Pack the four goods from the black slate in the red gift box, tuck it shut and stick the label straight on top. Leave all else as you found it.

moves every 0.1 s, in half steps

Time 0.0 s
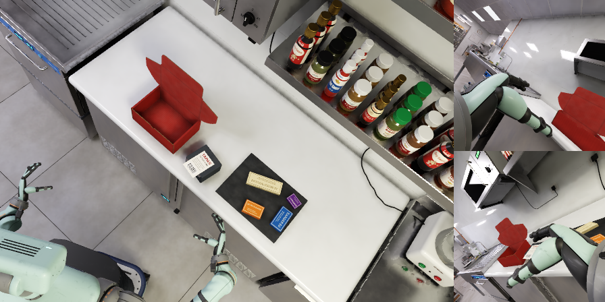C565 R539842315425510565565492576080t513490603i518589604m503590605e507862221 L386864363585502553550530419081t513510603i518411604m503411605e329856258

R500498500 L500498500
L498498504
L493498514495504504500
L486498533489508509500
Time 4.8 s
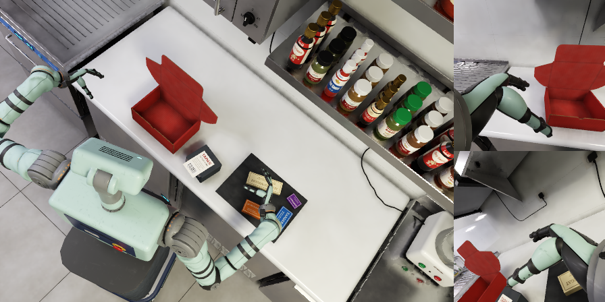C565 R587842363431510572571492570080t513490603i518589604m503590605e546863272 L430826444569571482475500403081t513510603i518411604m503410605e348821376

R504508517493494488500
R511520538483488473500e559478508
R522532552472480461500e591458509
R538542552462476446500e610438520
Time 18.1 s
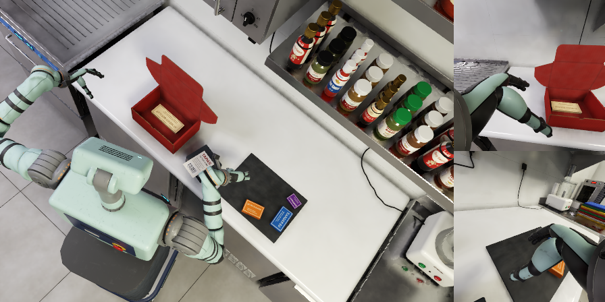C565 R577864375521583551596491475070t513498605i517580606m503581605e550865293 L430826444569570482475500403081t513510603i518411604m503410605e349821376

R576510431504532499500
R572508427503532500500
R569506424502532499500e476504468
R567506421502532499500e477504470
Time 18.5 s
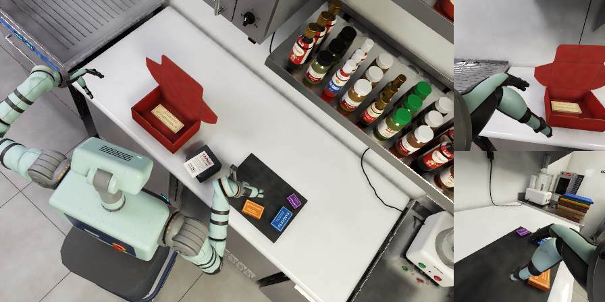C565 R593866360533582547588493452070t513498605i517580606m503581605e548865284 L430826444569570482475500403081t513510603i518411604m503410605e349821376

R562506419503534500500e486498468
R564512423504534499500e490496472
R566524429503534497500e482502484
R561534439502532499500
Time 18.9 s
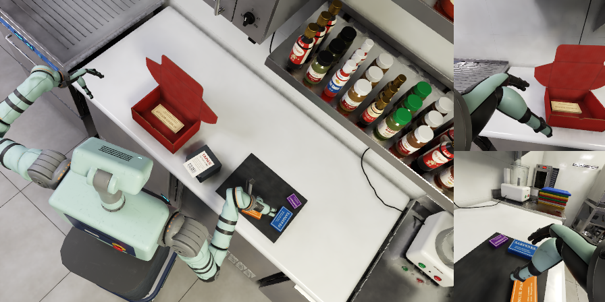C565 R607869343543581540573494432070t513498605i517580606m503581605e544865279 L430826444569570482475500403081t513510603i518411604m503410605e349821376

R553536448502528499500
R541532458502522499500e487506503
R531526469502518499500e484508508
R517518480500512500500
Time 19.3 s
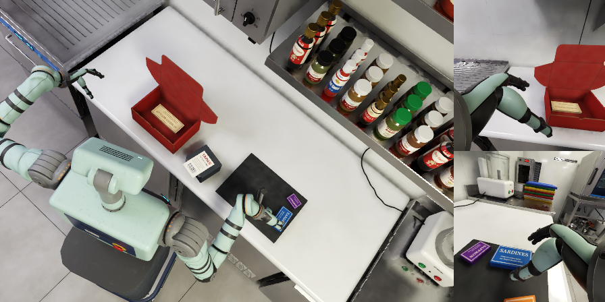C565 R617876334550580533561495421070t513498605i517580606m503581605e542866279 L430826444569571482475500403081t513510603i518411604m503410605e348821376

R508506491
hold
hold
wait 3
R500500500
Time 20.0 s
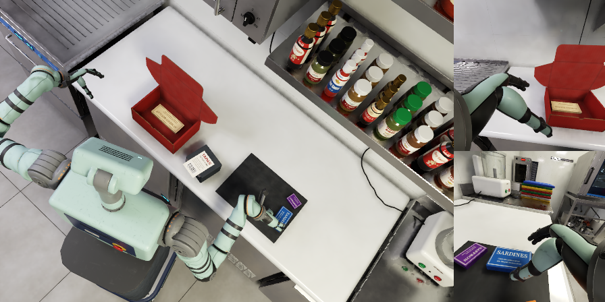C565 R618877333551580532559495419070t513498605i517580606m503581605e542866279 L430826444569571482475500403081t513510603i518411604m503410605e348821376

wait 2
R499498498
hold
R502498499t500498500i500502500m500502500
R508500501500494500500
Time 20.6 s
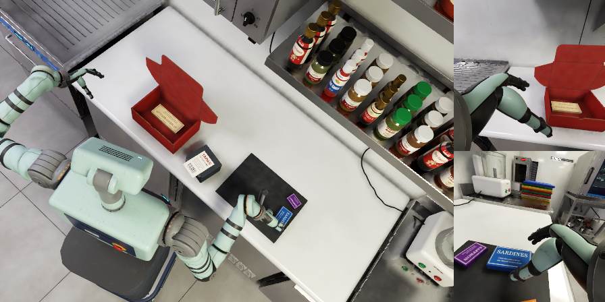C565 R618877333551580532559495420072t513497605i517581606m503582605e542866279 L430826444569571482475500403081t513510603i518411604m503410605e348821376

R517504501500486500500
R521508500500478500500
R525508502502474499500
R527510501503474500500
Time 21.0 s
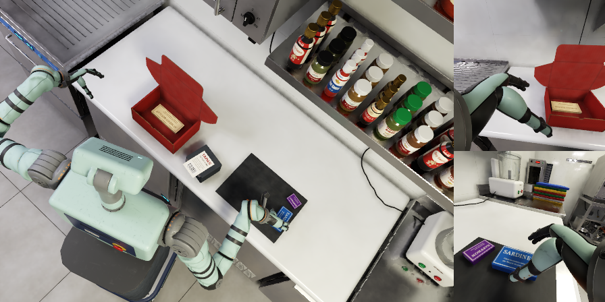C565 R623880334545580540572495431074t513496605i517582606m503582605e547862272 L430826444569571482475500403081t513510603i518411604m503410605e348821376

R525512502501476502500e535468458
R518524503500482500500e527474470
R513538503500490500500e513486484
R507540502e505496496
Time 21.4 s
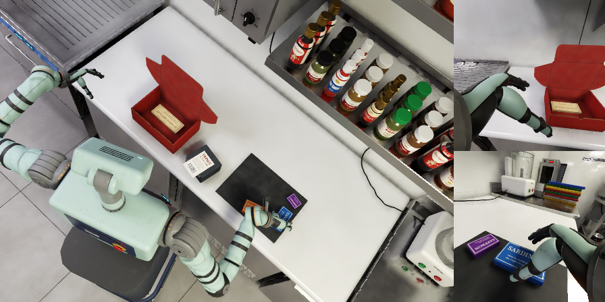C565 R626887335540580545579495439074t513496605i517582606m503582605e553857266 L430826444569571482475500403081t513510603i518411604m503410605e348821376

R503532503
R501524502
R501518502
R500508500
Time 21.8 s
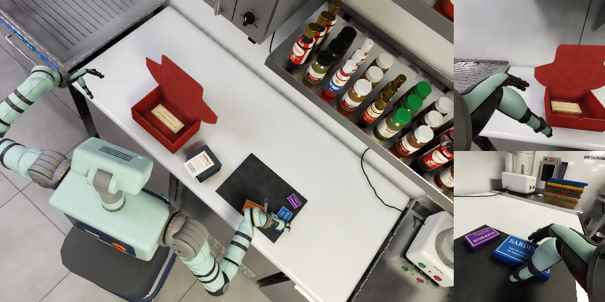C565 R627892336540580545579495439074t513496605i517582606m503582605e552858266 L430826444569571482475500403081t513510603i518411604m503410605e348821376

hold
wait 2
Rt500505500i500496500m500494500
Rt500511500i500490500m500489500
Rt500511500i500490500m500488500
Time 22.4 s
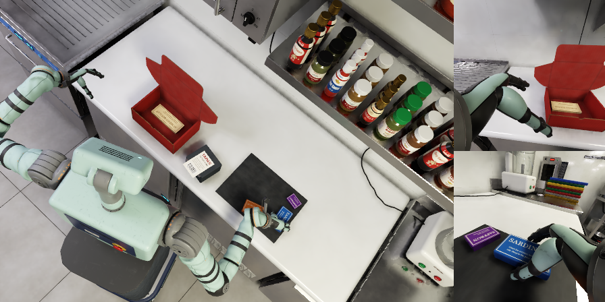C565 R627892336540580545579495439064t513501605i517578606m503578605e552858266 L430826444569571482475500403081t513510603i518411604m503410605e348821376

Rt500510499i500490499
Rt500499500i500502500m500501500
Rt500505500i500499500m500499500
R500498500t500512500i500495500m500497499
Rt501516499i500491500m500495499
Rm500495499
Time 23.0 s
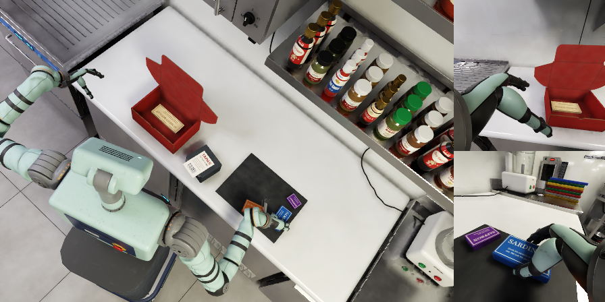C565 R627892336540580545579495439053t513507605i517573605m503573605e552858267 L430826444569571482475500403081t513510603i518411604m503410605e348821376

Rt501517498i500489499m500492499
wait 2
R500488500
R497470503
R491450505e503498500
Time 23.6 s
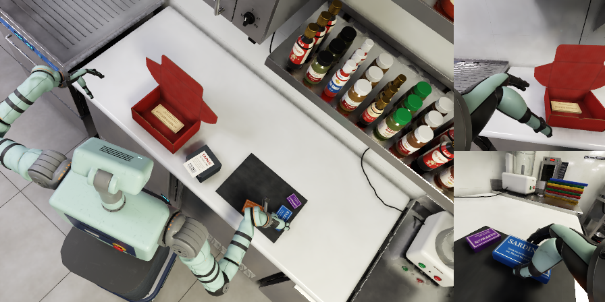C565 R626890336540580545579495439053t513506604i517572605m503572605e552858267 L430826444569571482475500403081t513510603i518411604m503410605e348821376

R488432507e505500503
R479420518500496500500e502506512
R465416530500492500500e498510523
R449428542500486500500e495512528
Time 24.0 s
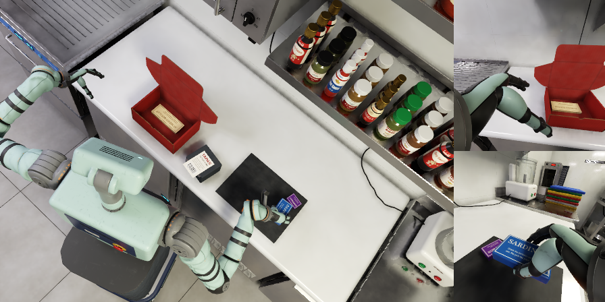C565 R621873340538580546581495442053t513506604i517572605m503572605e553859269 L430826444569571482475500403081t513510603i518411604m503410605e348821376

R436448554500480500500e493514529
R428466560500476500500e492514528
R423480564500474500500e492514525
R424490571500472500500e495512528
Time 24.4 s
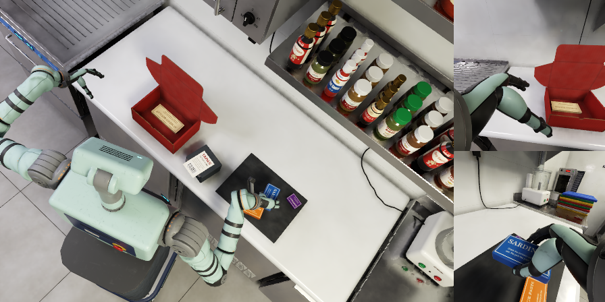C565 R606866354530580552590495456053t513506604i517572605m503572605e551862276 L430826444569571482475500403081t513510603i518411604m503410605e348821376

R427498574501472502500e497510534
R428498576501472502500e500510537
R427496574501472502500e498510541
R421492571501472502500e496510542
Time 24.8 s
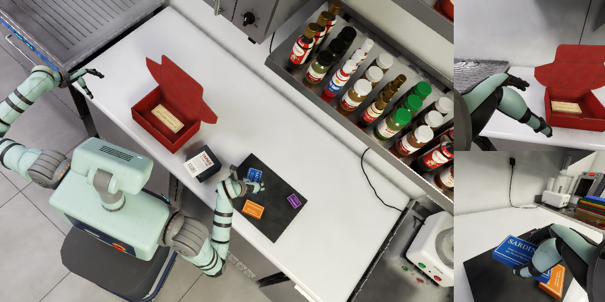C565 R589865371519580557597495476053t513506604i517572605m503572605e550864284 L430826444569571482475500403081t513510603i518411604m503410605e348821376

R417488567500472500500e495508544
R416486562500472500500e492508546
R417482559501472502500e490508545
R417482557501472502500e489506546
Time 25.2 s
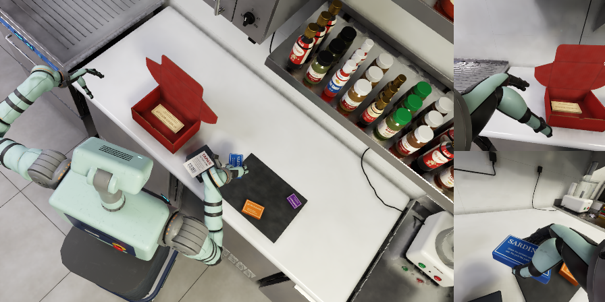C565 R570863385507580559600495496053t513506604i517572605m503572605e548866295 L430826444569571482475500403081t513510603i518411604m503410605e348821376

R418482555501472502500e490504547
R420484557501472502500e490502550
R421486561501472502500e491498555
R421488564501472502500e494494558
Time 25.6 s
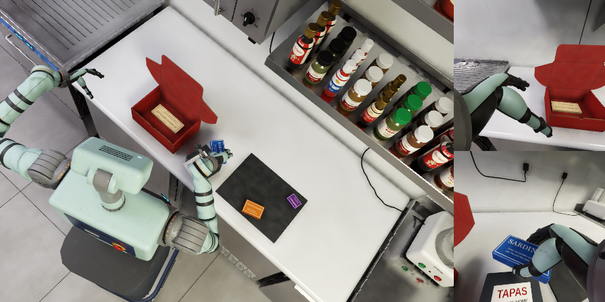C565 R552860399494580560598495517053t513506604i517572605m503572605e546866307 L430826444569571482475500403081t513510603i518411604m503410605e348821376

R422490566501472502500e495492559
R425492566501472502500e496490561
R425492566500472500500e496486561
R423494567500472500500e511474563
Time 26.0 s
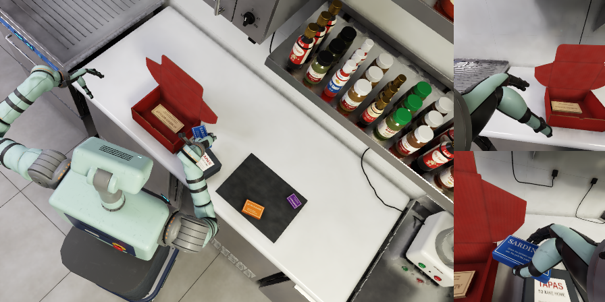C565 R534859414482580557593495537053t513506604i517572605m503572605e544864320 L430826444569571482475500403081t513510603i518411604m503410605e348821376

R423498567501472502500e521466566
R427504569501472502500e514466564
R427506569501470502500e507466565
R427508569501472502500e514454569
